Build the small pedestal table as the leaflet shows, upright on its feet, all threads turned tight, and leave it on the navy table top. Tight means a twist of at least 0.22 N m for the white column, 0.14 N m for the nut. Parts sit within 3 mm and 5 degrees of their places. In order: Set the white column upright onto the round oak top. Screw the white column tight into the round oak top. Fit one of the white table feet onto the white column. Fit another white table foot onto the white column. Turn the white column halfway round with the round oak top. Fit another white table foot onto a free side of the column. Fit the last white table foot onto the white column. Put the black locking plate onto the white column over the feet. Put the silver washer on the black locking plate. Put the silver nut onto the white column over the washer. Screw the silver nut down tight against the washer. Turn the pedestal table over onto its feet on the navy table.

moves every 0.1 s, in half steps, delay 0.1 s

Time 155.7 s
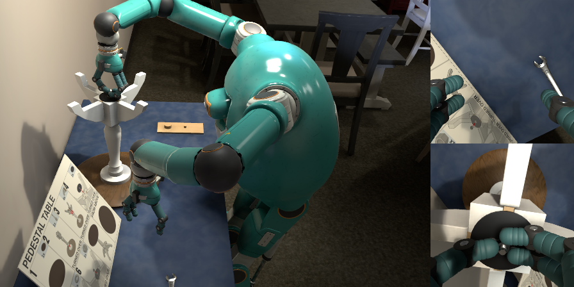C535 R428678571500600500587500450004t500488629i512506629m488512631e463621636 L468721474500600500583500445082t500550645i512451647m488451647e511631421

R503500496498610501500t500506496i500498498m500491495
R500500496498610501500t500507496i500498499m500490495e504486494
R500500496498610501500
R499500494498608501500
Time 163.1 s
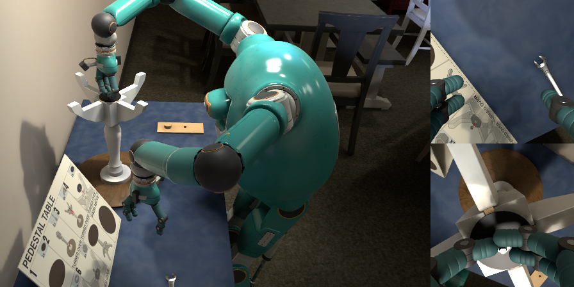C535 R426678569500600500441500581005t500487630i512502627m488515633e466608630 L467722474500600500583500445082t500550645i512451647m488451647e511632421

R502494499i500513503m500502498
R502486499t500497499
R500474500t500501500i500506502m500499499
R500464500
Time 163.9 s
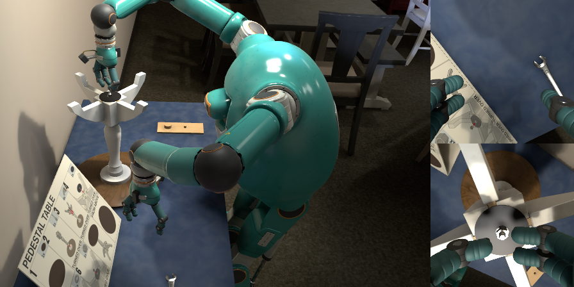C535 R426671569500600500438500579018t500482630i512517630m488518631e467605630 L467721474500600500583500445082t500550645i512451647m488451647e511631421

hold
hold
R502502499
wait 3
R500500500500498500500
R501504502500496500500e503496501
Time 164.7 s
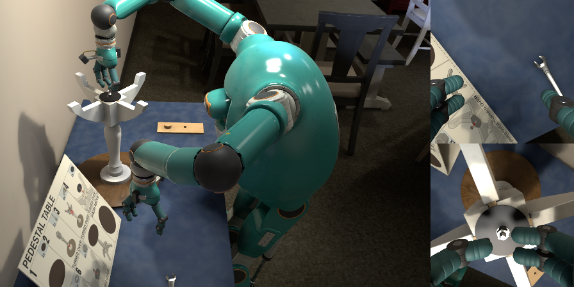C535 R427672569500600500438500579018t500482630i512517630m488518631e467606630 L467721474500600500583500445082t500550645i512451647m488451647e511632421

R507524505500494500500e502502508
R513542511498492501500e498514519
R509536509500494500500e498512514
R502510504500496500500
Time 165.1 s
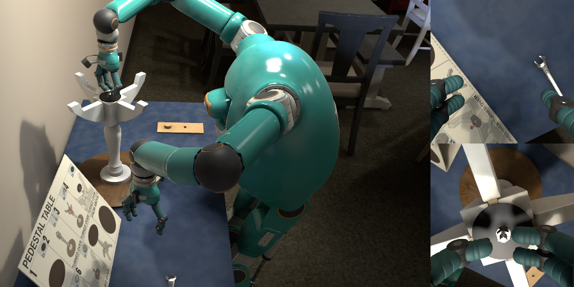C535 R428678571500600500435500576018t500482630i512517630m488518631e467607633 L468722474500600500583500445082t500550645i512451647m488451647e511632421

hold
R502500499
R500502500500506500500t500505500i500496501m500495500
R500500500500526500500t500506500
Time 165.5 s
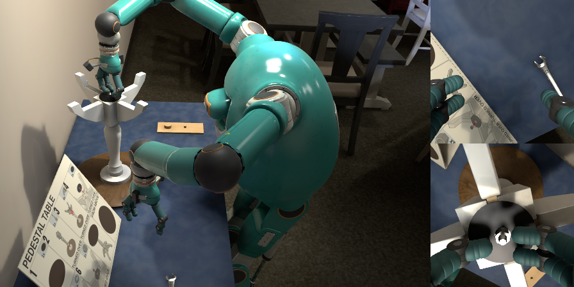C535 R429678570500600500434500575018t500482630i512517630m488517631e467607633 L467721474500600500583500445082t500550645i512451647m488451647e511632421

R502500499500544500500i500495500m500495500
R504500498500534500500t500504500i500494500m500495500
R502500499500514500500t500503500i500494500m500495500
Rt500498500i500499500m500495500
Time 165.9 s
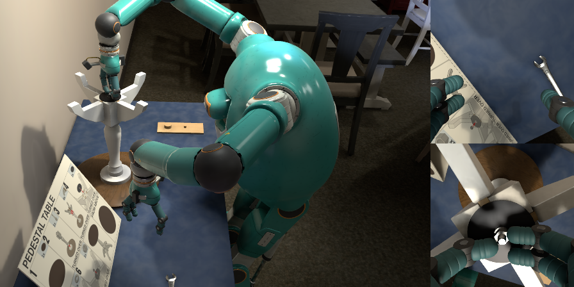C535 R429678570500600500453500588007t500488630i512512631m488512631e467606632 L467721474500600500583500445082t500550645i512451647m488451647e511632421

Rt500498499i500499498m500494499
R501500497500500500500t500503498i500496498m500498499
R501500497t500509495i500491496m500496497
Rt500514492i500487493m500493494
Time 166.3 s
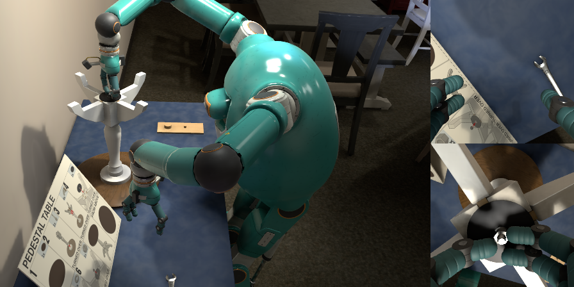C535 R429678570500600500454500589005t500487629i512512631m488506630e467606632 L467722474500600500583500445082t500550645i512451647m488451647e511632421

R500500500t500511493i500488493m500495496
R500500500500502500500i500487493
Rt500510493m500499500
hold
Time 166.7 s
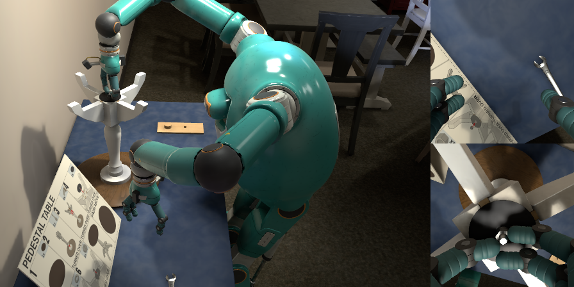C535 R429678570500600500454500589001t500489630i512513632m488501626e467606632 L468721474500600500583500445082t500550645i512451647m488451647e511632421

Rt500511492i500485492m500498500
Rt500512491i500484491m500498499
R500500500500504500500t500514490i500483490m500497498
R500500500500518500500
R500500500500532500500i500482490m500497498
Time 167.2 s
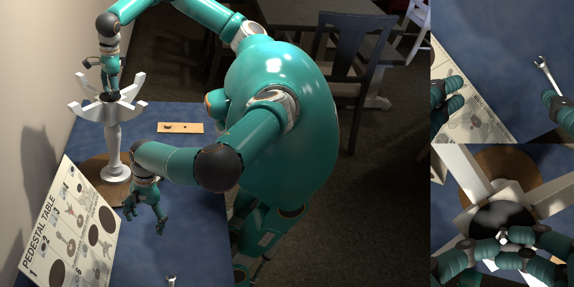C535 R429678570500600500457500590000t500489630i512513632m488500626e467606632 L467721474500600500583500445082t500550645i512451647m488451647e511632421

R500500500498538501500
R499500498498540501500e504488495
R499500498500540500500
R497500499500536500500
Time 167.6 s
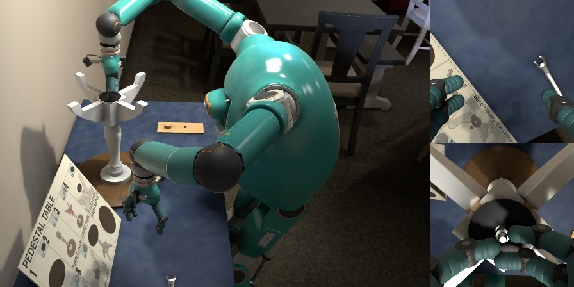C535 R429678570500600500488500599000t500489630i512513632m488499626e468604631 L468721474500600500583500445082t500550645i512451647m488451647e511632421

R497500499500522500500
hold
hold
Rt500511493i500486493m500498499
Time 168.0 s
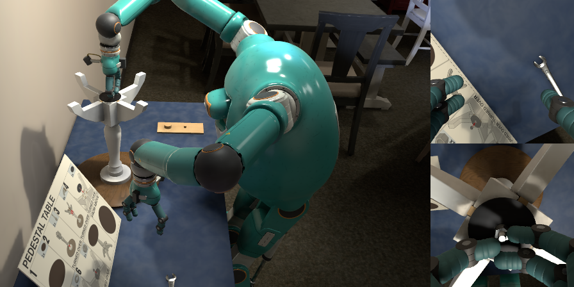C535 R430678569500600500498500600000t500490630i512513632m488499626e468604631 L468721474500600500583500445082t500550645i512451647m488451647e511632421

R496500500498498501500t500504498i500495498m500499500
R496500500498496501500t500499500i500501500m500501500
R496502500500496500500t500498500i500502500m500502500
R496502500500494500500t500496500i500504500m500504500
R498500501500492500500t500495500i500505500m500505500
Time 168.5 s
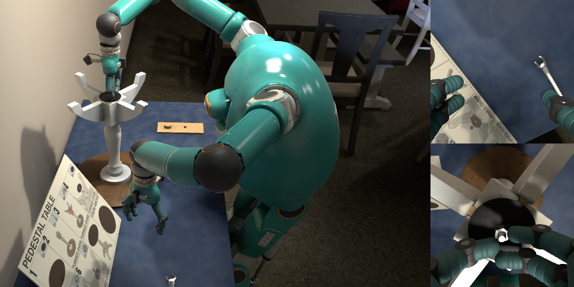C535 R429678570500600500496500600002t500488630i512513632m488500626e468604631 L468721474500600500583500445082t500550645i512451647m488451647e511632421

R500494500t500493499i500506499m500512502
R500486500t500496499i500502499m500512503
R500472500i500500499m500510503
R502464499m500506502
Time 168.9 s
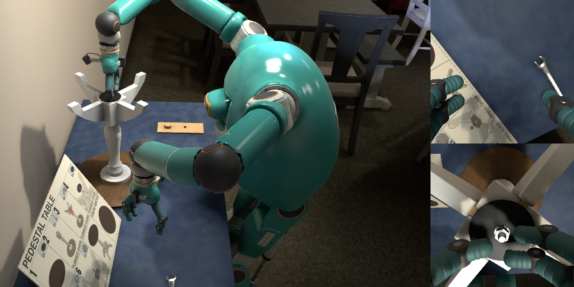C535 R429677570500600500492500600016t500482630i512519632m488511628e468603631 L467721474500600500583500445082t500550645i512451647m488451647e511632421

R502474499i500499499m500503502
Rm500502501
hold
hold
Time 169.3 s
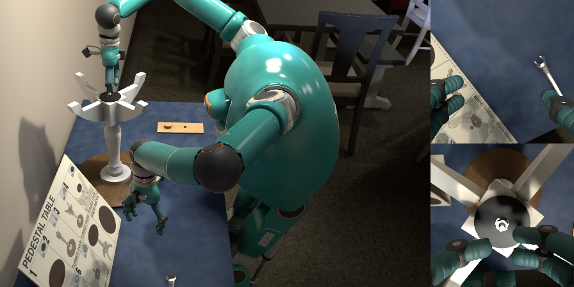C535 R429671570500600500492500600018t500481629i512518631m488517630e469602631 L467721474500600500583500445082t500550645i512451647m488451647e511632421

Rt500498503i500502503m500503503
Rt500490509i500513511m500514511
Rt500467518i500534518m500535518
Rt500453514i500543514m500544514
Rt500460506i500538505m500538505
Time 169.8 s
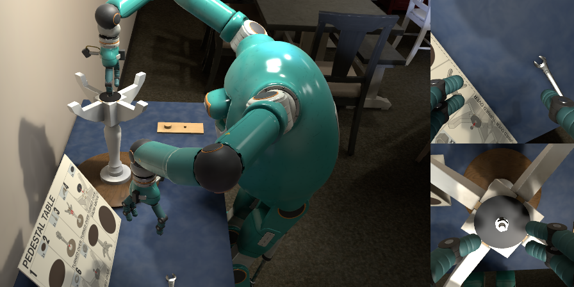C535 R429671570500600500492500600062t500461645i512540647m488540646e469602631 L467721474500600500583500445082t500550645i512451647m488451647e511632421

Rt500474498
Rt500488497i500513497m500513497
Ri500507498m500507498
hold
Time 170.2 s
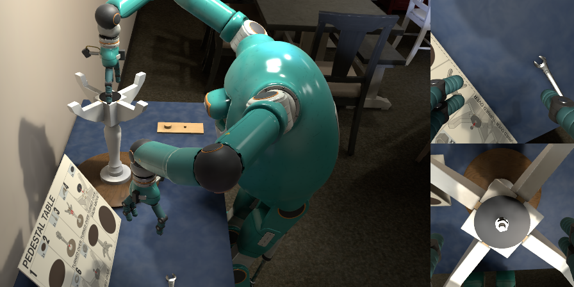C535 R429672570500600500492500600126t500426646i512571647m488571647e469602631 L467721474500600500583500445082t500550645i512451647m488451647e511632421

Rt500499500
R500492500
R500474500
R500462500
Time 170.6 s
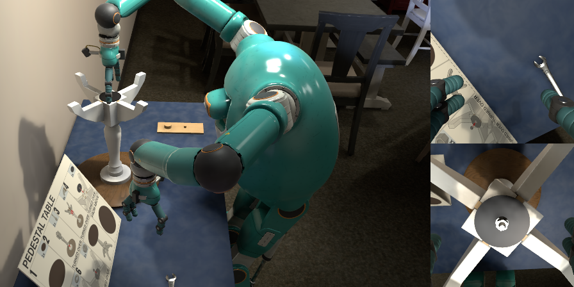C535 R429670570500600500492500600126t500425645i512573647m488574647e469601631 L467721474500600500583500445082t500550645i512451647m488451647e511632421

R500460500
R500470500e507486496
R500486500e505490497
Re503494496
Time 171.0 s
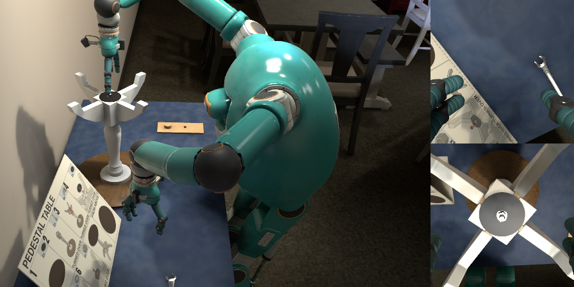C535 R429663570500600500492500600126t500425645i512574647m488574646e471598631 L467721474500600500583500445082t500550645i512451647m488451647e511631421

hold
hold
hold
hold
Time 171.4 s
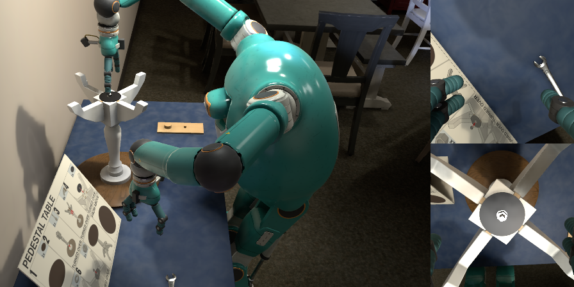C535 R429663570500600500492500600126t500425645i512574647m488574646e471598630 L467722474500600500583500445082t500550645i512451647m488451647e511631421

B500497500
B499493501
B499487502
B499481503
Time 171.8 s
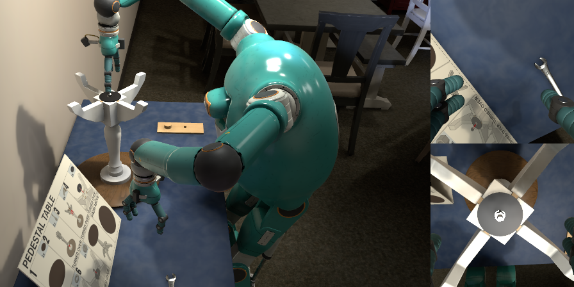C535 R429663571500600500492500600126t500425645i512574647m488574646e471598632 L468722475500600500583500445082t500550645i512451647m488451647e511631422

B498476504
B497473504
B497470504
B498467505
